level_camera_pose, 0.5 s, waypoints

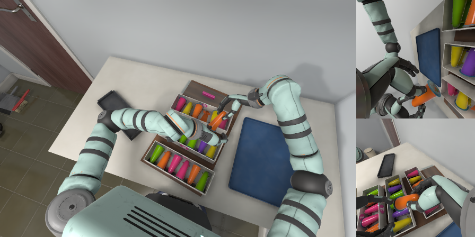R 136 549 267, -57 66 -49, -32 38 87, 17, tips 13 24 104, 17 54 105, 3 54 106. L 108 561 204, 43 71 56, -75 -7 66, 38, tips 12 -14 104, 18 -65 105, 3 -64 105. Base. Camera 760, -4 91 42, 100 5 0
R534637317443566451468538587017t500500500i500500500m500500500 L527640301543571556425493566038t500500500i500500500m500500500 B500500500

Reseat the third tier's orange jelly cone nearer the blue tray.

R534636312446569451468537587003t501508498i501497499m500496499 L529640306541573555425493566038
